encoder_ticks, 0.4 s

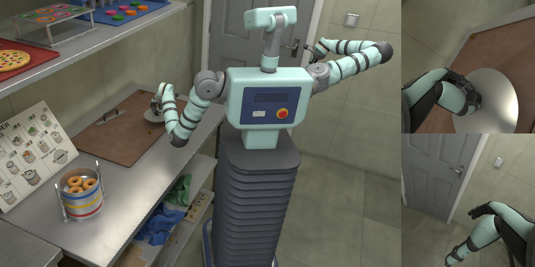R joints 103 103 -105 123 -133 63 -98, 458 -384 1168, 22 27 -94, 77 -63 0, 81, tips 13 -10 103, 18 89 104, 3 90 105. L joints 1 20 19 113 36 -101 58, 389 461 931, 1 0 -100, -77 -64 -1, 21, tips 13 -22 105, 20 -55 105, 6 -55 105. Torso joints 359. Base. Camera -1177 403 1884, 81 -10 -57, -9 -99 4
3220,3218,852,3444,531,2766,930,81,13,-10,103,18,89,104,3,90,105,2057,2279,2269,3332,2454,897,2710,21,13,-22,105,20,-55,105,6,-55,105,359,0,0,2048

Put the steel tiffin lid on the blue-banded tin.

3220,3219,853,3445,532,2766,930,81,13,-10,103,18,89,104,3,90,105,2012,2289,2413,3453,2596,737,2731,6,14,-36,101,19,-48,103,5,-49,102,359,0,0,2048
